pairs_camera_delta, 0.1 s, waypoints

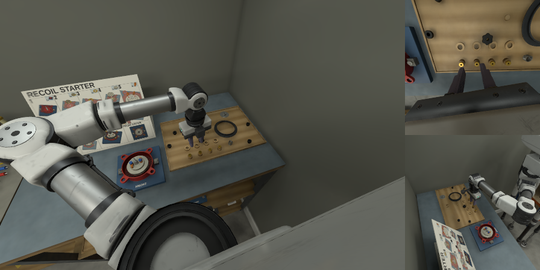R -27 28 599, -1 64 77, 87 -38 32, 34. Base. Camera 571, 0 -65 -76

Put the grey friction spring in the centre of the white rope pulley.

position x=+97 y=-14 z=+33 rotation rx=+0.4 ry=+18.8 rz=+21.7 | base forward=+0 left=+0 turn_left=+0.0
